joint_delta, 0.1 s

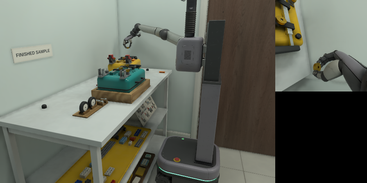R joints 112 42 68 31 -57 -67 -50, 651 -392 969, 10 -18 -98, 86 51 0, 18, tips 13 23 104, 20 55 105, 5 52 105, -8 36 47. Torso joints 637. Base. Camera -101 1368 1153, 33 -89 -31, -94 -35 -1

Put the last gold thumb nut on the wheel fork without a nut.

R508474501451508471484485t501512496i499494498m500494498r500500500 B500500500
